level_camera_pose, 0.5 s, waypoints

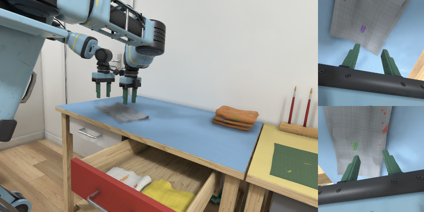R -129 213 941, 0 100 0, 55 0 84, 51. L -281 210 1013, 1 100 0, -63 0 -77, 49. Base. Camera 1058, 2 23 97, 100 -9 0
R468553485500600500555500584051 L430552503501600500437500423049 B500500500

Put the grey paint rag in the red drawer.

R472553489498600500516500599056 L433553494504600499477500403053
